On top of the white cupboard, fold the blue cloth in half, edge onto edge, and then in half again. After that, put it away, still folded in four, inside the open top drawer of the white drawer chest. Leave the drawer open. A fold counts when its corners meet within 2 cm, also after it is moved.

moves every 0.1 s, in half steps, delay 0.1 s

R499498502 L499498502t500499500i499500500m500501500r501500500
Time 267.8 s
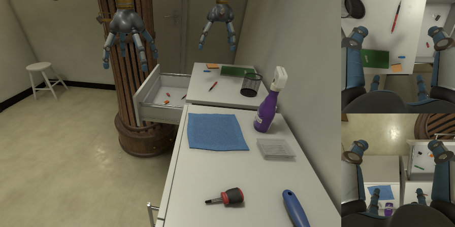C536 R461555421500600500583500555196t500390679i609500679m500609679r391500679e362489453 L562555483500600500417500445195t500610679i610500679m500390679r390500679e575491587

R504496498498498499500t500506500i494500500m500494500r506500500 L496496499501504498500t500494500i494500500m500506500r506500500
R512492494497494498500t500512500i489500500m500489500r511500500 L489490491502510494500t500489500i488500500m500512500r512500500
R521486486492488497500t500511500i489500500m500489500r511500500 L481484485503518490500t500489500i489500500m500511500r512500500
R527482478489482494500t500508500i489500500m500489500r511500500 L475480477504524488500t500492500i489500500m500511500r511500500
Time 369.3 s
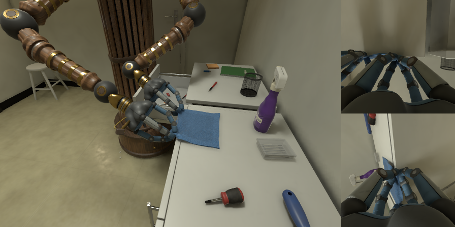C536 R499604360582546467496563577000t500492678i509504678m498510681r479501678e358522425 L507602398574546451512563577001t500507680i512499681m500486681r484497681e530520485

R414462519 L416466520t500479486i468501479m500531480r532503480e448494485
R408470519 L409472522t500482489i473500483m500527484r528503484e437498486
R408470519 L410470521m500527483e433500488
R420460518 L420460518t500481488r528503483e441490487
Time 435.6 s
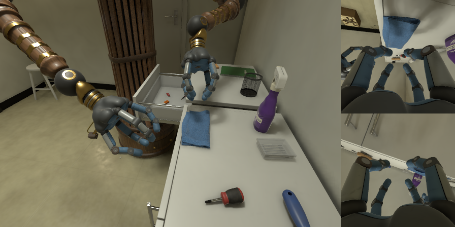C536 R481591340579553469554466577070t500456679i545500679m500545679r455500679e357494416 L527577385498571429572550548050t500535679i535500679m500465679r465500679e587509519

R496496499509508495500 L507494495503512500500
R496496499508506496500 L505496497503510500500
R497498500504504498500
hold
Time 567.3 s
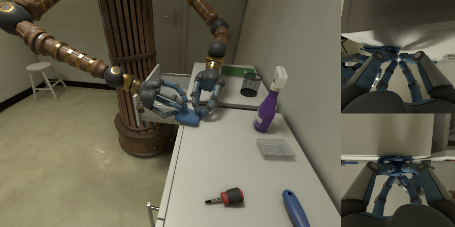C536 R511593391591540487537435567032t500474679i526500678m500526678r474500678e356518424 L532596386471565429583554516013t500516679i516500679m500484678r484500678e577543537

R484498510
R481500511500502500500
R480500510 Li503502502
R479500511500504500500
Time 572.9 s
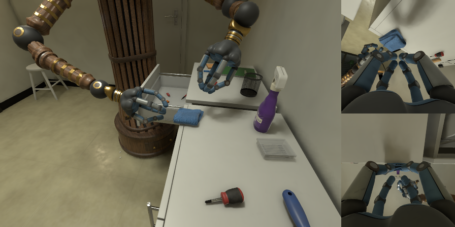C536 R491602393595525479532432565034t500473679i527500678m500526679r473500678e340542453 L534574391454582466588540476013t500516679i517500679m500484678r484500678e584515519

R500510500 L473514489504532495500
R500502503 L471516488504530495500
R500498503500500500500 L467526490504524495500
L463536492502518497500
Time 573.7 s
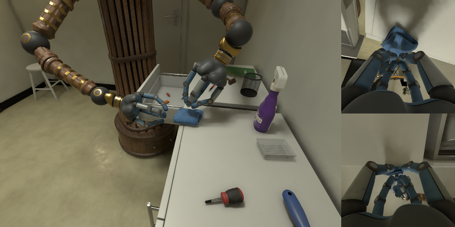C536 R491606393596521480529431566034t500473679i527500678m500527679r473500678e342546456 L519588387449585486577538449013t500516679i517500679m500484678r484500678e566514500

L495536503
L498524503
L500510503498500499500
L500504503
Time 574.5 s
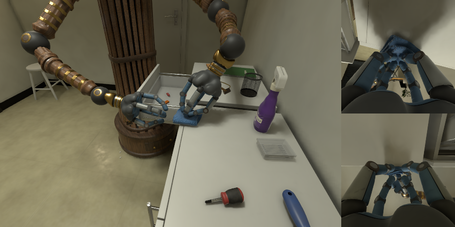C536 R491606393596521480529431566034t500473679i527500678m500526679r473500678e342546456 L517597386450585485578538450012t500516678i516499678m500484678r484500678e562519500

L491500505500490500500t500502501
L491500505499490502500
L493500505499492502500
L493500505500492500500
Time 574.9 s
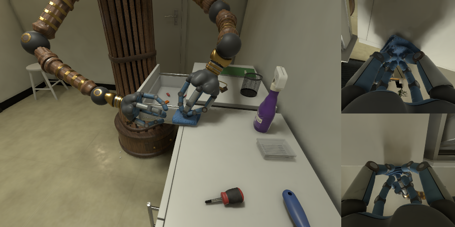C536 R491606393596521480529431566034t500473679i527500678m500527679r473500678e342546456 L516597386451585481582537456012t500516679i516500679m500484678r484500678e564520502

L496500505500494500500i501501501
L496500505500496500500
hold
Li501501500
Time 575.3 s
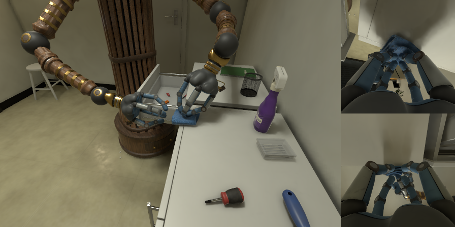C536 R491606393596521480529431566034t500473679i527500678m500527679r473500678e342546456 L515597386452585479584537460012t500516679i516500679m500484678r484500678e566521504

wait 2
Rt500507500i493500500m500508499r492500499
Rm500512502r487500503 Lt500502500
Ri494500500m500518505r482500505
Rm500518505r482500505 Li502500501
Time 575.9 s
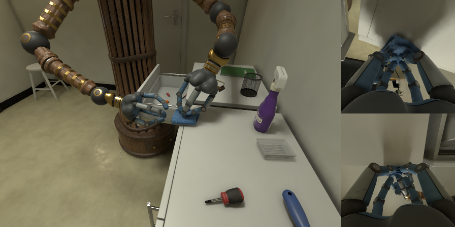C536 R491606393596521480529431566036t500479679i521500679m500535680r464500680e342546456 L515597386452585478584537460013t500517679i516500679m500484678r484500678e566521504

Rm500519504r481500504
Rm500519503r481500503
Rm500519502r481500502 Lt500501501
Rm500519500r481500500
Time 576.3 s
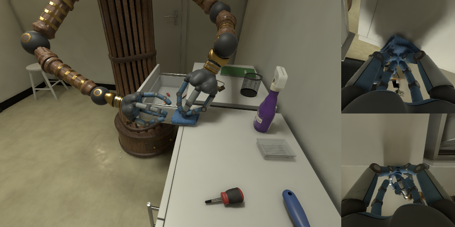C536 R491606393596521480529431566059t500480679i520500679m500559686r440500685e342546456 L515597386452585478584537460013t500517678i516500679m500484678r484500678e566521504

Rm500519499r481500499
Rm500519498r481500498 Lt500501501
Rm500519497r481500497
Rm500519496r481500496
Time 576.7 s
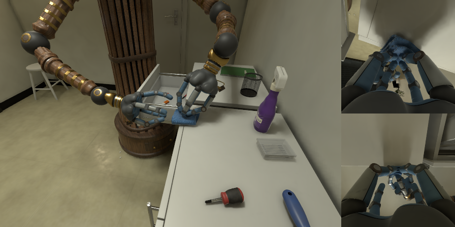C536 R491606393596521480529431566083t500480679i520500679m500582685r417500684e342546456 L515597386452585478584537460013t500516679i516500679m500484678r484500678e566521504

R502500501m500519495r481500495
R508502499500500497500m500519494r481500494
R515506497499500494500m500519493r481500493
R519508495498500496500m500518492r482500492
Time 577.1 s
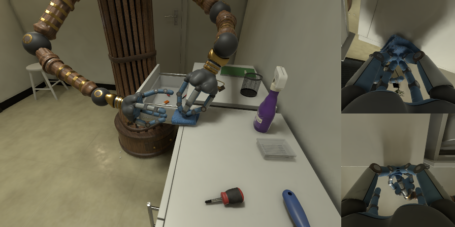C536 R492606393596520480528431566107t500480679i520500679m500606679r393500678e343547456 L515597386452585478584537460013t500516679i516500679m500484678r484500678e566521504

R519508495498500496500m500518491r482500491
R521504496499500494500m500517491r484500491
R519504495m500512494r489500494 Lt500502501
R521502496500500497500 Li503500501
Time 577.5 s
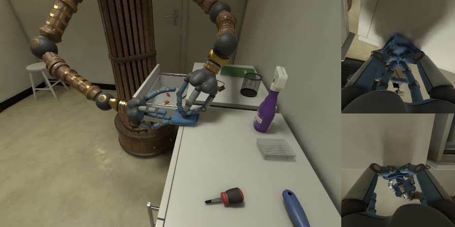C536 R497608391597516480525430567129t500480679i520500679m500628668r372500668e349552457 L515597386452585478584537460013t500516679i516500679m500484678r484500678e566521504

R520502498
R521500499498500499500
R518498499498502499500
R512498501
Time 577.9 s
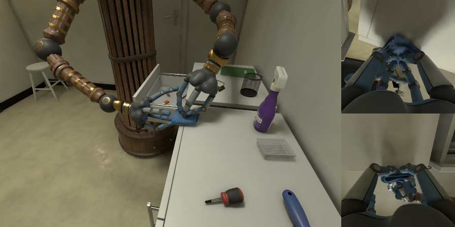C536 R501608390597515480524430567133t500480679i520500679m500632666r368500666e353554456 L515597386452585478584537460013t500516679i517500679m500484678r484500678e566521504

Li502500501
hold
hold
R507498501
R513498500
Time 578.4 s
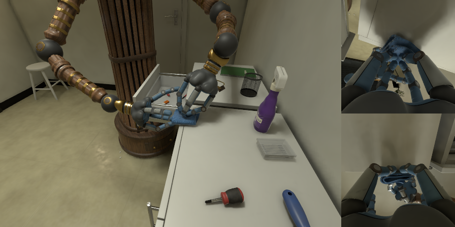C536 R502608390597514479525430567133t500480679i520500679m500632666r368500666e354555456 L515597386452585478584537460013t500516679i517500679m500484678r484500678e566521504

R516496500
R514494498 Li501500501
R512492501
R509488502
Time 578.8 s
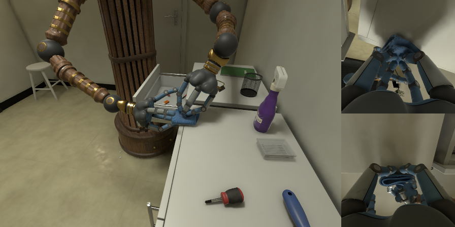C536 R505608389597515480525430567133t500480679i520500679m500632666r368500666e356555455 L515597386452585478584537460013t500516679i517500679m500484678r484500678e566521504

R504484501 L499490504e499490494
R502486501 L499480504
R500490503 L496476502499502502500t500501501
L489478501499506504500
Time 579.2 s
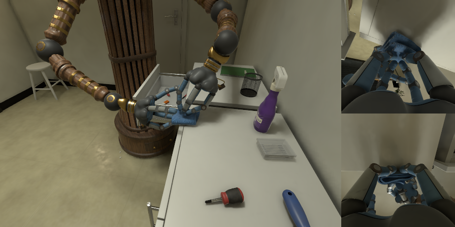C536 R506606389597515479525430567133t500480679i520500679m500632666r368500666e356554454 L515594387452585479584537460014t500518680i517500679m500484678r484500678e567519504

L482484501498512509500t500499499i499500499
L476494499497516510500
L476500499495518509500t500499499
L477500500495516509500
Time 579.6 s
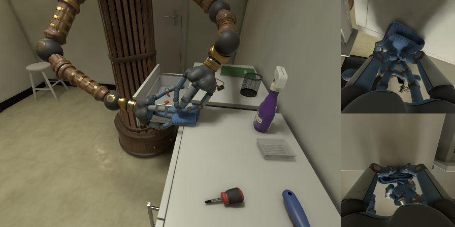C536 R506605389597515479525430567133t500480679i520500679m500632666r368500666e356554454 L510592386445581482577541451013t500517679i516500679m500484678r484500678e564520502

L483504502498510506500
L490510503
L498512503499502502500
L500514503
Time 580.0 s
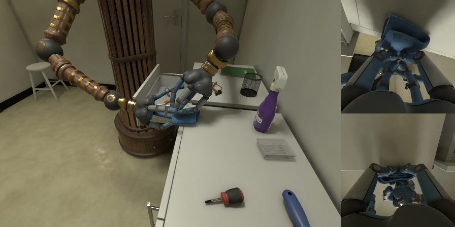C536 R506605389597515479525430567133t500480679i520500679m500632666r368500666e356554454 L507594386441579485572543445013t500517679i516500679m500484678r484500678e560521499

L500512503
L500508503
hold
L499500504
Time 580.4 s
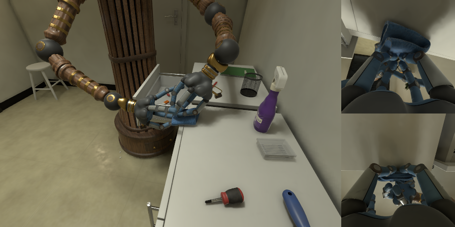C536 R506605389597515479525430567133t500480679i520500679m500632666r368500666e356554454 L507597386440579485571544445013t500516679i516500678m500484678r484500678e558522499

hold
R502498501
Li501500501
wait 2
Lt500500501
R500494503 L499500504
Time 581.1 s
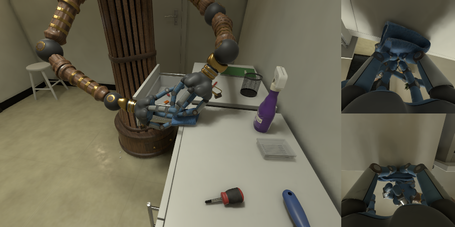C536 R506605389597515479525430567133t500480679i520500679m500632666r368500666e356554454 L507597386440579485571543445013t500516679i516500679m500484678r484500678e558522499

L498502503
R499494502
Lt500501500
hold
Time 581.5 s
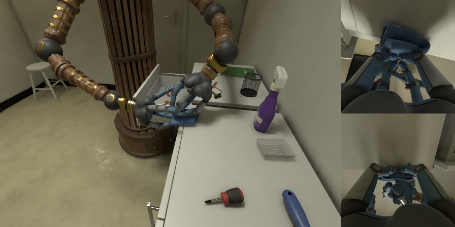C536 R506605389597515479525430567133t500480679i520499679m500632666r368500666e356554454 L507597386440579485571543445012t500516679i516500679m500484678r484500678e558522499

hold
L501500506
L501500508
L500500510
L501500511t500502500
L503500510i502500501
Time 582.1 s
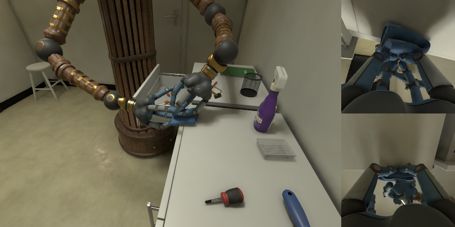C536 R506605389597515479525430567133t500480679i520499679m500632666r368500666e356554454 L507597386440579485571543445012t500516679i516500679m500484678r484500678e559523500

L503500510
L503500510t500501501
L503500510i503500500
Le499494494
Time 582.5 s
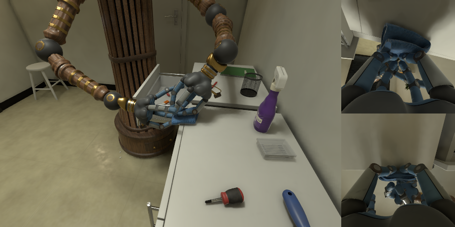C536 R506605389597515479525430567133t500480679i520499679m500632666r368500666e356554454 L507597388440579485571543445013t500517678i516500679m500484678r484500678e560523501

Lt500501501i503500501
hold
hold
hold
R500494503 L501498506
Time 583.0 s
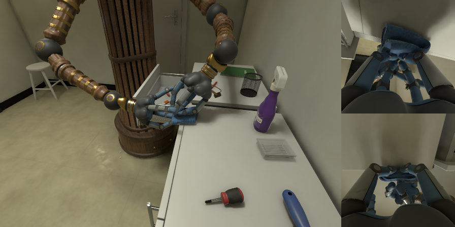C536 R506605389597515479525430567133t500480679i521500679m500632666r368500666e356554454 L507597388440579485571543445013t500516679i517500678m500484678r484500678e561523501

L501496506i502501502
R500492503 L499496504
R502492501 L498496503
R502492501 L498496503
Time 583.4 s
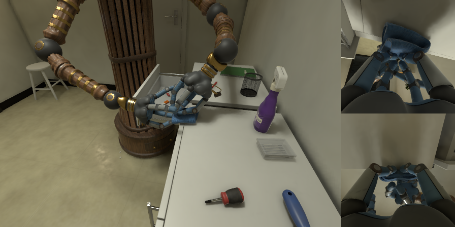C536 R506604389597515479525430567133t500480679i521499679m500632666r368500666e355554453 L507596388440579485571543445013t500517679i517500679m500484678r484500678e561523502

hold
R500496503 L499498504
Li502500500
hold
Li502499500
Li502499501
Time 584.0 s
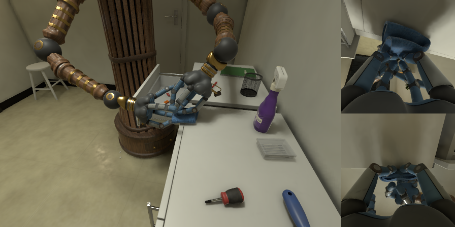C536 R506603389597515479525430567133t500480679i521499679m500632666r368500666e355553453 L507596388440579485571543445013t500517679i517500678m500484678r484500678e561522502

R500496500
R501496498
R500496497
R498498496
R499498494
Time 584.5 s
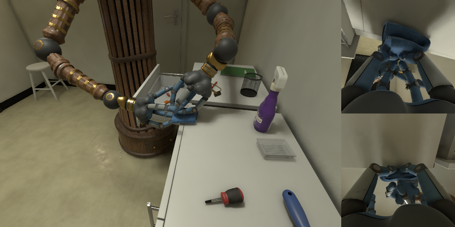C536 R506603388597515479525430567133t500480679i521499679m500632666r368500666e355553453 L507596388440579485571543445013t500517679i516500679m500484678r484500678e561522502

R501496496
R500496497
Lt500500499
hold
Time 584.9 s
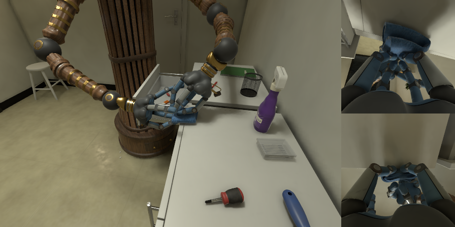C536 R506603387597515479525430567133t500480679i522500680m500632666r368500666e355553452 L507596388440579485571543445013t500517679i517500679m500484678r484500678e561523502

hold
Lt500500501
Lt500501500i500500501m500501500
Rm500507495r493500495 Lt500498499i494500498m500505498r505500498
Rm500508494r492500494 Lt500495497i490500495m500510495r509500496
Li493500495m500507496r507500496
Lt500498499i496500498m500504498r504500498
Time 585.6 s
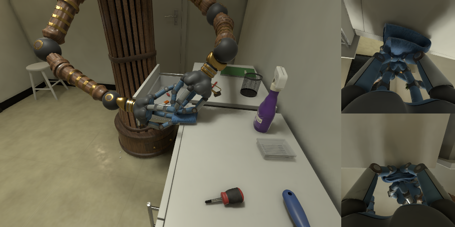C536 R506603387597515479525430567139t500480679i521499679m500638662r362500662e355553452 L507596388440579485571543445005t500513676i511500677m500489677r488500677e561523502

Li498500499m500502499r502500499
Li498500499
Lt500500501i499500499r501500499
Lt500501501i499500500m500501500r501500500
Li499500500r500499500
Li500499500m501500500
Lr500500501
Lt500501501i501500501m500499501r499500501
Lt500502501
hold
L500500503
L499502504
hold
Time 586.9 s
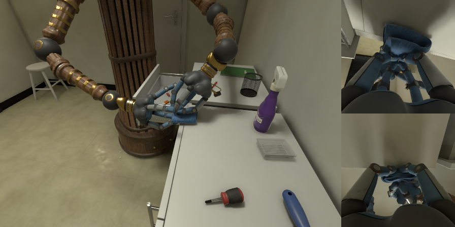C536 R506603387597515479525430567141t500480679i521499679m500640661r361500661e356553452 L507596388440579485571544445008t500514677i513500678m500486678r486500678e561523502

L501498506
L501498508
L501500508r499500500
R500498500 L501500508
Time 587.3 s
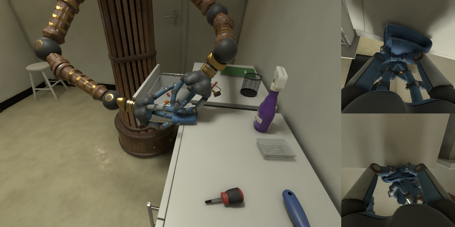C536 R506603387597515479525430567141t500480679i521499679m500640661r361500661e355553452 L507596389440579485571543445008t500514678i513500678m500486678r486500678e562523502

L501498508i502500501
hold
hold
hold
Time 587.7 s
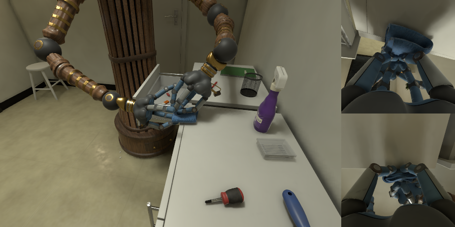C536 R506603386597515479525430567141t500480679i522499680m500640661r361500661e356553452 L507596390440579485571543445008t500515678i513500678m500486678r485500678e563523503

R500500503 L500502503
R500504503
R500510503 L501496506
R499512502 L501490506
R499512504 L500482503
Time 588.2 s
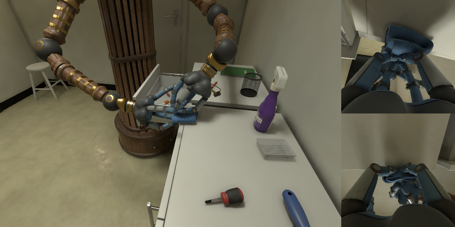C536 R506605386597514479525430567141t500480679i521499679m500640661r361500661e356553453 L507597390440579485571544445008t500515678i513500678m500486678r485500678e563524503

R498512506 L500474503
R500510510 L502470504t500501501i502500501m500497501r498500501
R502508514 L501472506
R501504518 L502478507i502500500
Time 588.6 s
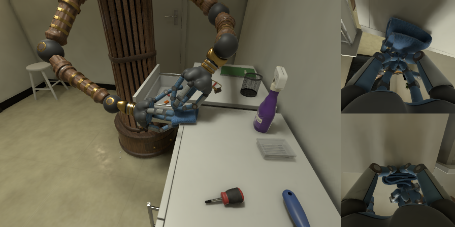C536 R506608387597514479525430567140t500480679i520500679m500640661r361500661e357555454 L507592390440579485571543445010t500516678i514500679m500486679r485500678e564522504

R501502518 L504482508m500499500
R500500516 L503488505
R501498511 L500494503
hold
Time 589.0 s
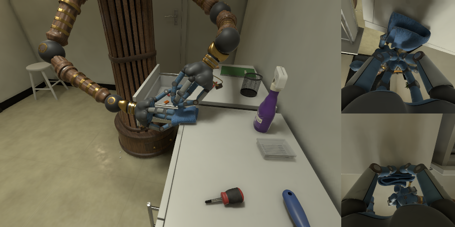C536 R506609391597514479525430567140t500480679i520500679m500640661r361500661e357556456 L508589391440579485571543445013t500516679i516500679m500484679r484500679e566521505

hold
R497510500497500498500 L500496500
R496524499497500495500 L500494497
R497528498495500493500 L498494496
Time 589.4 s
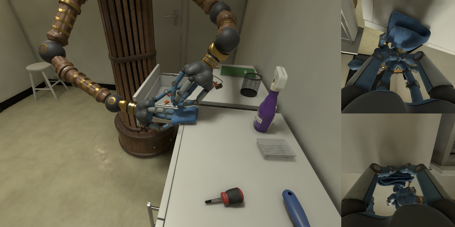C536 R506610391597514479524431568140t500480679i520500679m500640661r361500661e357557457 L507588391440579485571544445013t500516679i516500679m500484679r484500679e566521504

R495530496495498493500 L498494496
R494530498495498493500 L500494497
R495528496495500493500 L500494497
R497528498495500493500 L500494497
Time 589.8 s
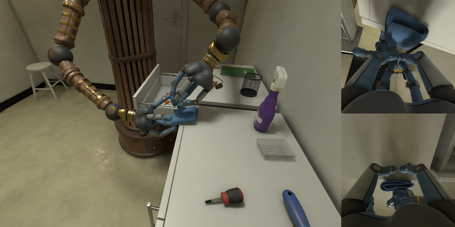C536 R504617390598508480520432571140t500480679i520500679m500640661r361500661e363563462 L507587389440579485571544445013t500516679i516500679m500484679r484500679e565520503

R497522498497500495500 L500496497
R497512500
hold
hold
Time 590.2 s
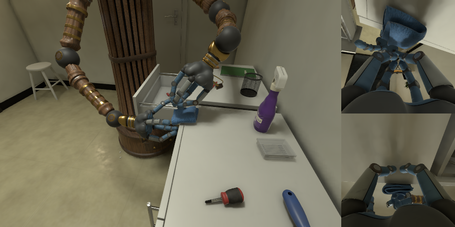C536 R504622389598504480517433572140t500480679i520500679m500640661r361500661e368567464 L507587388440579485571544445013t500516679i516500679m500484679r484500679e564520502

L500496503
Rt500486501i518500501m500461518r537500517
Rt500467501i532500501m500428521r570500520
Rt500464500i536500500m500437513r558500514
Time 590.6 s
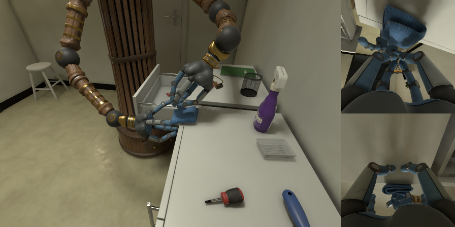C536 R504622389598504480517433572128t500471680i528500679m500618673r381500672e368567464 L507587388440579485571544445013t500516679i516500679m500484679r484500679e564520502

Rt500469499i534500499m500466501r535500502
Rt500481500i524500500m500496498r506500498
Rt500478499i524500499m500509499r493500498
Rt500479500i521500500m500515500r486500500
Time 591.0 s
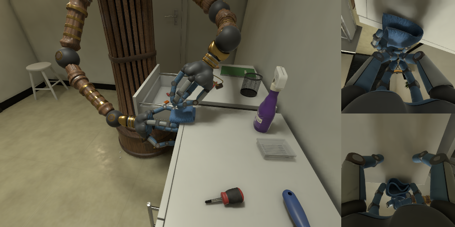C536 R504622389598504480517433572121t500433680i568500679m500573679r427500679e368567464 L507587388440579485571544445013t500516679i516500679m500484679r484500679e564520502

Rt500479499i521500499m500517500r483500500
Rt500485500i519500500m500518500r483500500
Rt500485500i516500500m500518500r484500500
Rt500482500i517500500r483500500
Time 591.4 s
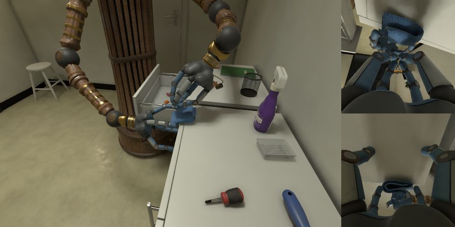C536 R504622389598504480517433572168t500407679i594500679m500594679r406500679e368567464 L507587388440579485571544445013t500516679i516500679m500484679r484500679e564520502

Ri510500500m500512499r490500500
Ri508500500m500508500r493500500
Rt500498500m500505500
Rt500499500r498500500
